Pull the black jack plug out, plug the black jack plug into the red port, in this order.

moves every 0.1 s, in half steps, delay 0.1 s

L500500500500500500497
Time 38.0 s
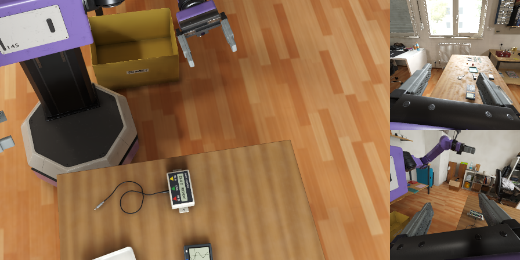C563 R390761380589507545544466417094e277736405 L514726410532507405406519470094e503770532

L496512496501496507500
L490530487506488517492
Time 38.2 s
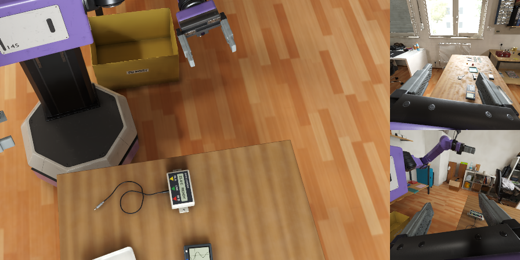C563 R390761380589507545545466417094e277737405 L514726410532507405406519470091e503770532

L481556476509482528500
L474578466510476535494
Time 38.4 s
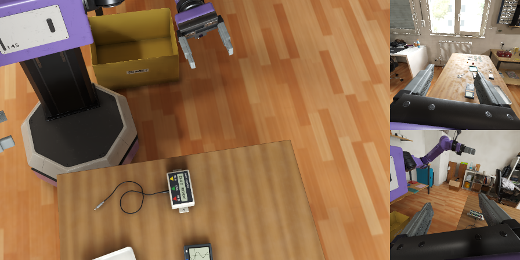C563 R390761380589507545545466417094e277736405 L513729410534510407407514467083e503769531

L467596459512474539500
L464604459512472542494
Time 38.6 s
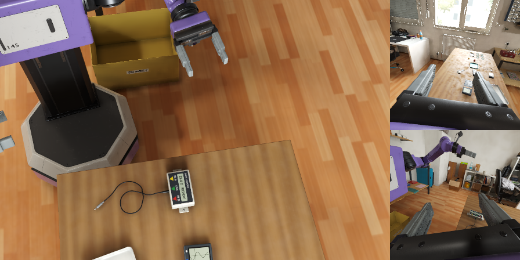C563 R390761380589507545545466417094e277737405 L511736407539517410408506461077e504768529

L463606458512472542500
L463606458512472542493
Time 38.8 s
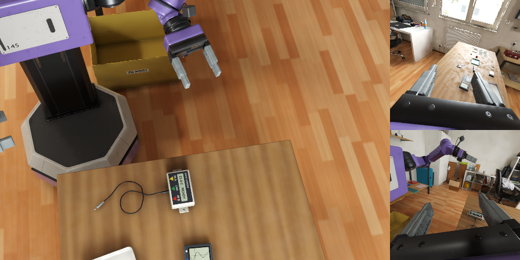C563 R390761380589507545544466417094e277737405 L508744403543525413411497454071e506765525

L461608457512472542500
L463608458512472542494
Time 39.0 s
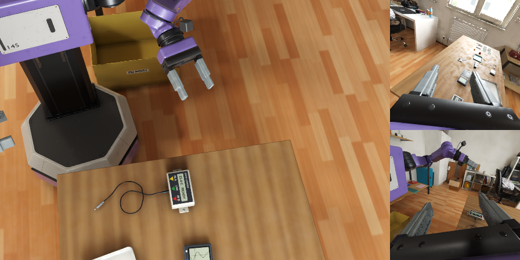C563 R390761380589507545544466417094e277737405 L505753400547533418416488447064e509762520

L463608458513474541500
L461608459515474542494
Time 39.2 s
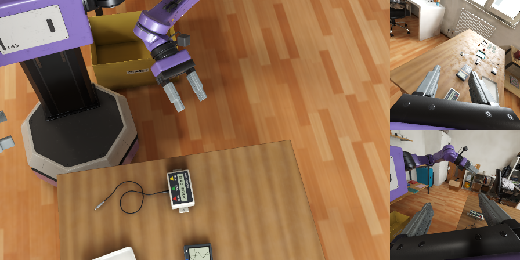C563 R390761380589507545544466417094e277737405 L502762396548541423422480440058e511759514

L461610459515474542500
L461608459513472544493
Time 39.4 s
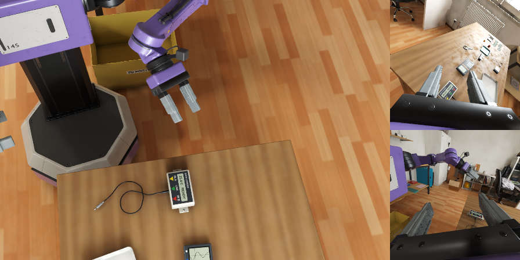C563 R390761380589507545544466417094e277737405 L499771393548550428430474434052e512757507

L461608459512472542500
L463608461512472542494e499498415
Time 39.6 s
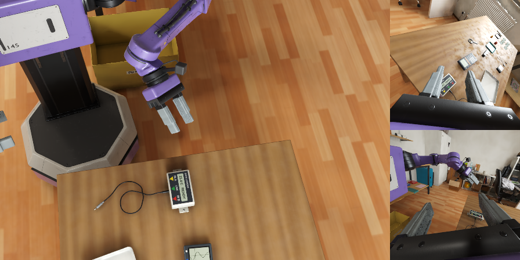C563 R390761380589507545544466417094e277737405 L496779389547558434439468428045e513754499

L463610461512474542500e495510417
L463610461512474542494
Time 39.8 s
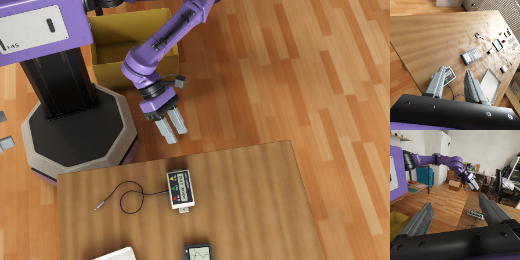C563 R390761380589507545544466417094e277736405 L493788386545566440449464422039e513754492

L463610461512474542500
L463608461512474542493
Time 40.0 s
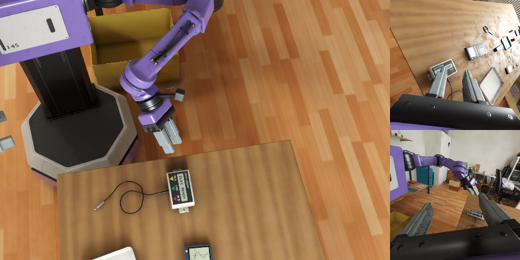C563 R390761380589507545544466417094e277736405 L490797383541573445459461418033e512755486

L466608461512474542500
L467610462512474542495
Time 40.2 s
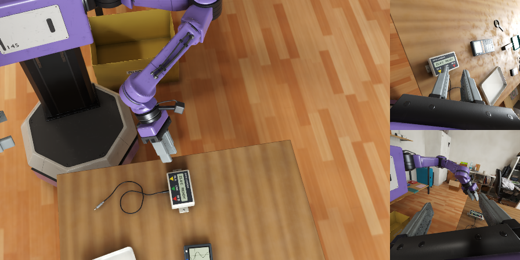C563 R390761380589507545544466417094e277736405 L487806379536579451470460413026e511756479

L470610462512474542500
L473610462512472542500
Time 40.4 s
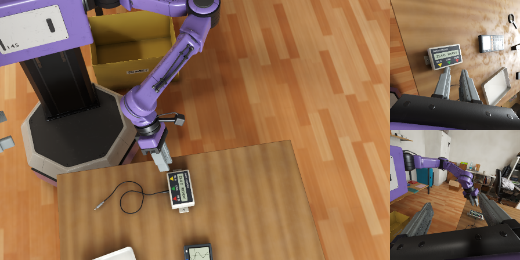C563 R390761380589507545544466417094e277736405 L484815376530585456482460410021e510759474

L476604465512472542500
L480594469512474542500
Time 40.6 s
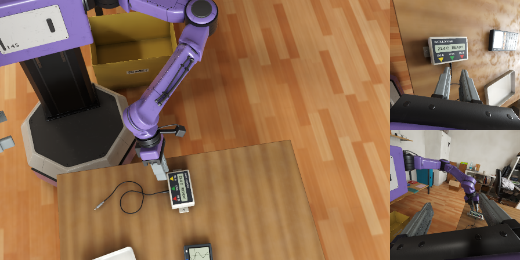C563 R390761380589507545544466417094e277736405 L482824373523589461494462408021e508762469

L486578478510476538500
L491558483507480532500
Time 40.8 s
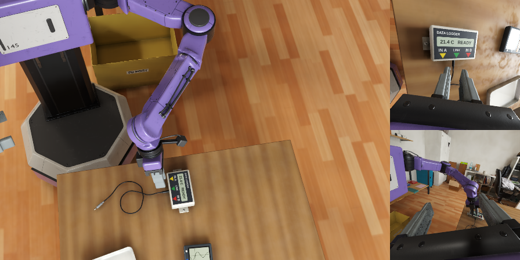C563 R390761380589507545544466417094e277736405 L480832371515593466505465406021e506766465

L497538489506486523500
L499520493
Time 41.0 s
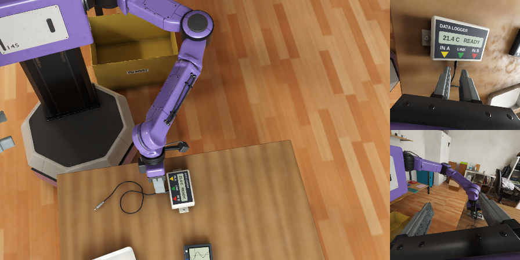C563 R390761380589507545544466417094e277736405 L480837369509595469514468406021e505769463

hold
hold
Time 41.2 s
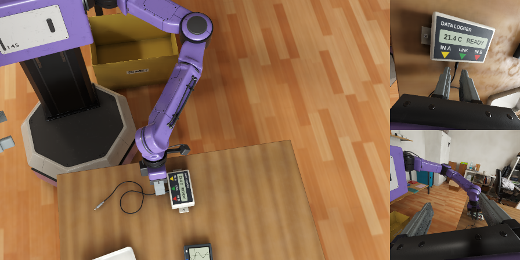C563 R390761380589507545544466417094e277736405 L479839369506595471517470406021e505770463

L500500500499500501500
hold
hold
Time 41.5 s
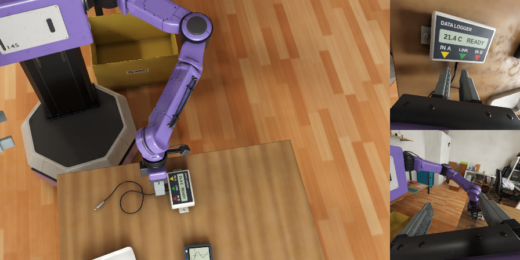C563 R390761380589507545545466417094e277736405 L479839369506595470517470406021e505770463

L506510497500500500494
L510518496
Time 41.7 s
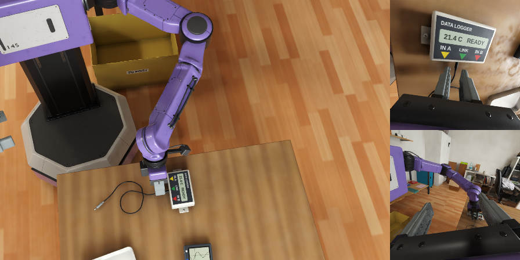C563 R390761380589507545545466417094e277736405 L479839369505595470517470406021e505770463

L511524494
L510522496
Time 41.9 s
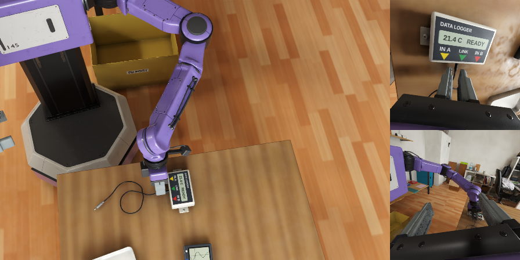C563 R390761380589507545545466417094e277736405 L480840368505595470517470406015e504771463

L507514496
L503508497
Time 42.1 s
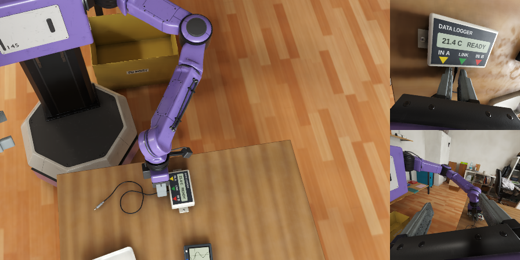C563 R390761380589507545545466417094e277736405 L481842368505595470517470406015e504772462

hold
hold
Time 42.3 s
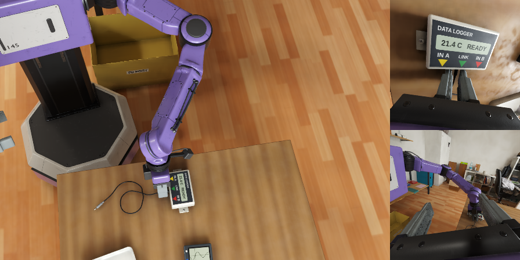C563 R390761380589507545545466417094e277736405 L481843368505595470517470406015e504772462

hold
L501500501500500500484
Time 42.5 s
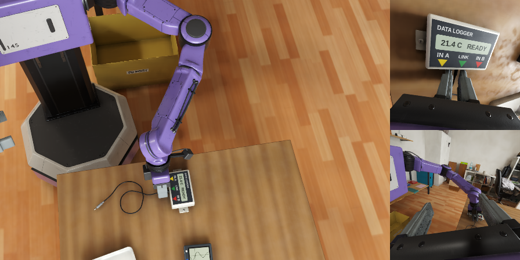C563 R390761380589507545545466417094e277736405 L481843368505595470517470406015e504772462

hold
hold
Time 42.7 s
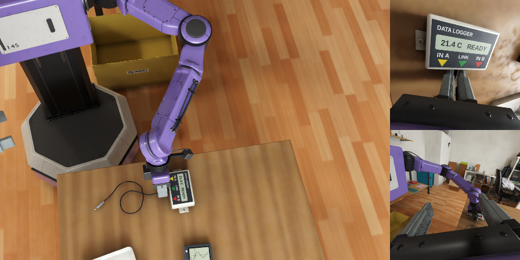C563 R390761380589507545545466417094e277736405 L481843368505595470517470406006e504772462

hold
L500500500
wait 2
L493500499
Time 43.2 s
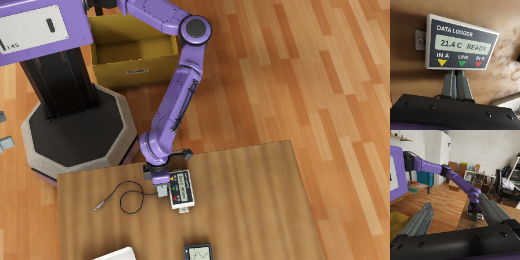C563 R390761380589507545544466417094e277736405 L481843368505595470517470406005e504772462

L486500497
L476500496
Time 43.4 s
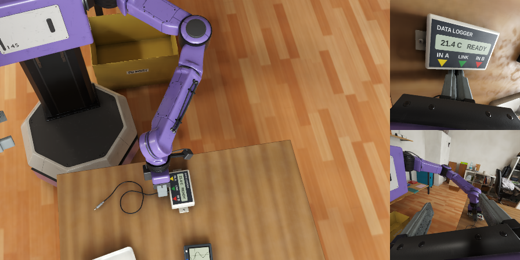C563 R390761380589507545545466417094e277736405 L481843368506595470517470406005e504772462

L469500495
L469500492
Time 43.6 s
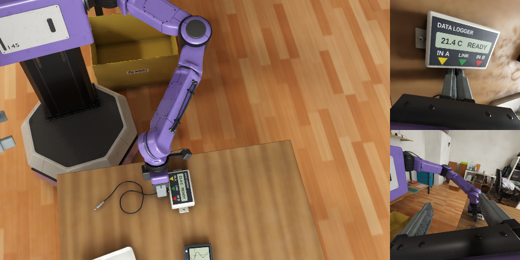C563 R390761380589507545545466417094e277736405 L480843367506595470517470406005e504772461

R497500500 L477500486
L493500470
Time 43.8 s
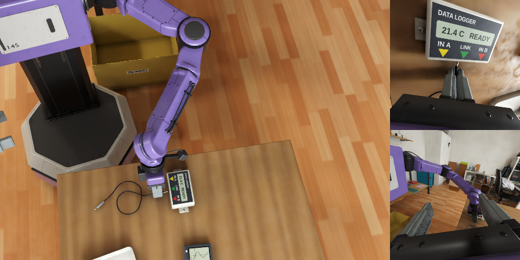C563 R390761380589507545544466417094e277736405 L477843367505595470517470406005e503772460

L504500456
L509498456
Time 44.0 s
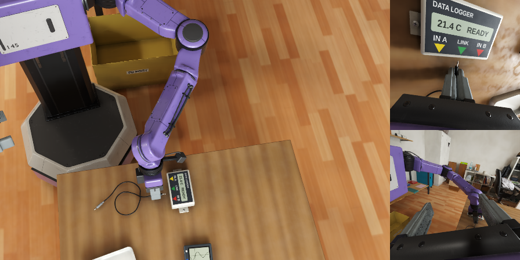C563 R390761380589507545544466417094e277736405 L477843364505595470517470406005e502772458

L510498467
L507498482
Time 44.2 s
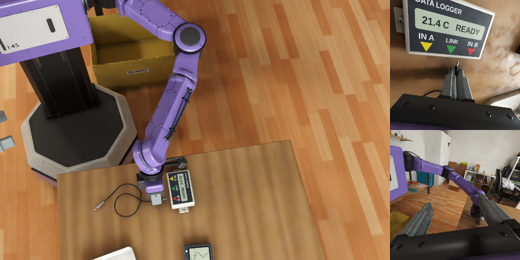C563 R390761380589507545544466417094e277736405 L477843360505595471517470406005e500773455

hold
hold
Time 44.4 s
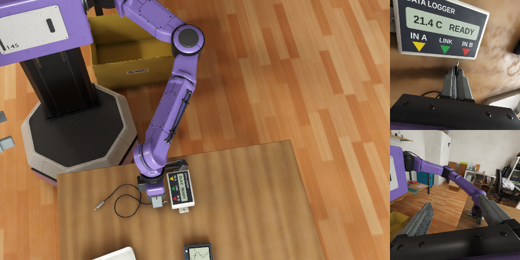C563 R390761380589507545544466417094e277736405 L478843359505595470517470406005e499773454

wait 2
L504500501
L510500501500502500500
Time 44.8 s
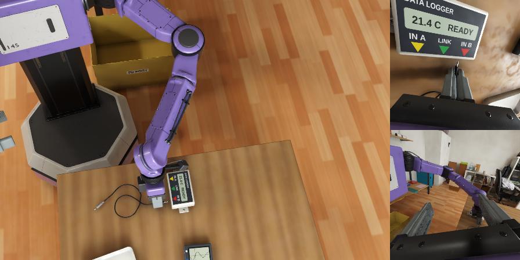C563 R390761380589507545545466417094e277736405 L478843359505595470517470406005e499773454

L514500503
L514500503
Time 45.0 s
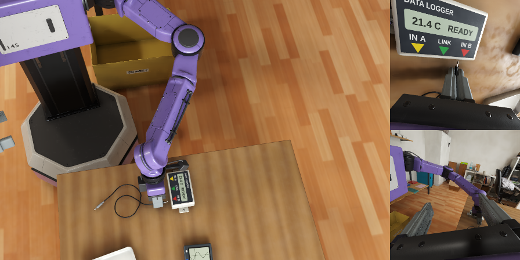C563 R390761380589507545545466417094e277736405 L478843359505595470517470406005e499773454

L514500503
L514498503
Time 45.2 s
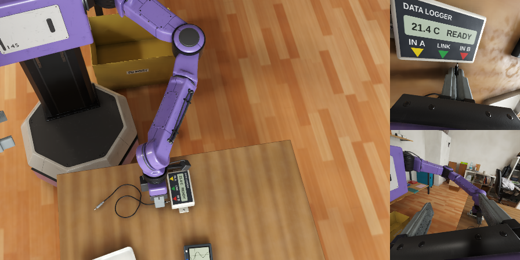C563 R390761380589507545545466417094e277736405 L480843359505595470516470406005e499773454

L517498503
L521500504
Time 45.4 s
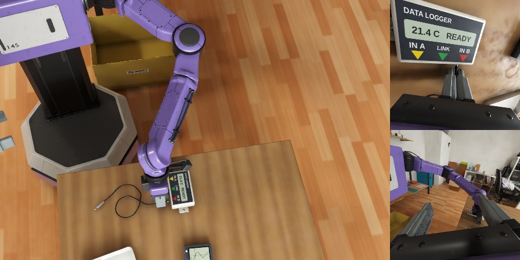C563 R390761380589507545544466417094e277736405 L480843359505595470516470406005e500773455

L524500504
L524500504
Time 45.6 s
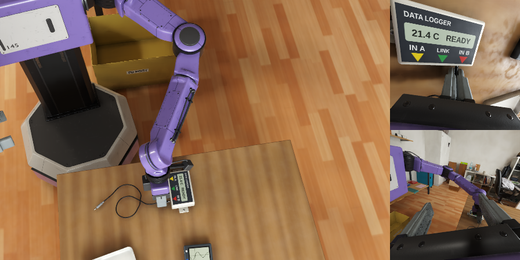C563 R390761380589507545544466417094e277736405 L481843359504595470516470406005e500773455

L523500503
R503500500
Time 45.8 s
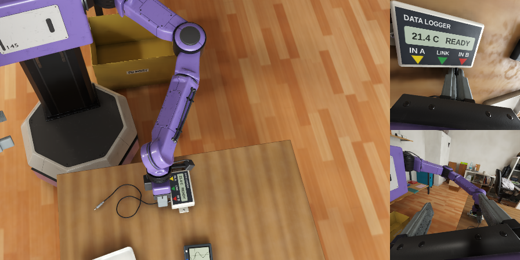C563 R390761380589507545544466417094e277736405 L482843360504595470516470406005e500773456

hold
hold
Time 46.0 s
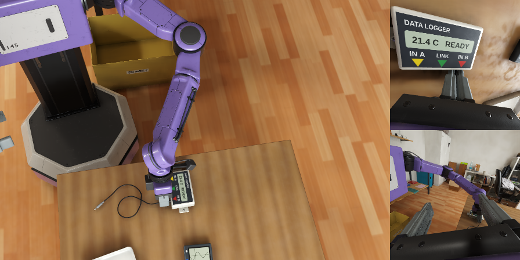C563 R390761380589507545544466417094e277736405 L483843360504595470516470406005e500773456

L507500501
L499500499
hold
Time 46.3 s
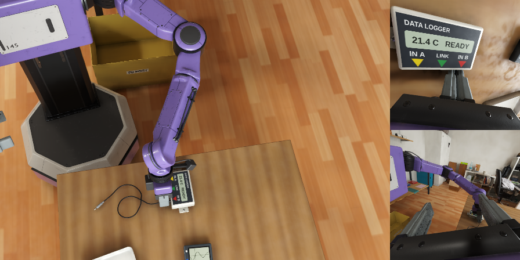C563 R390761380589507545545466417094e277736405 L483843360504595470516470406005e500773456

hold
hold
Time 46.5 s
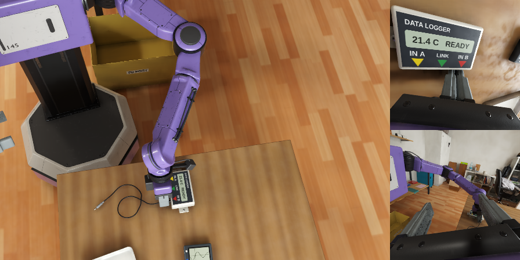C563 R390761380589507545545466417094e277736405 L483843360505595470516470406005e500772456

L500500500
R500498500
